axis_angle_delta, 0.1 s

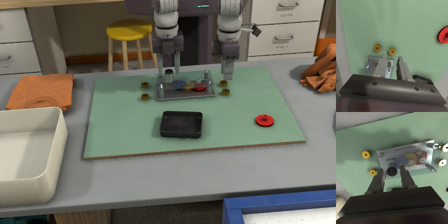R 399 -48 862, 0 0 -100, -11 99 0, 42. L 413 137 852, 0 0 -100, 99 11 0, 28. Base. Camera 1485 22 1493, -80 -6 -59, -4 100 -5

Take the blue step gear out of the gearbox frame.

right position: 0.0 0.1 -1.6; rotation: 0.46 -0.76 0.47 0.1
left position: 0.1 0.0 -0.1; rotation: -0.13 0.75 0.65 0.1
base: 0.0 0.0 0.0
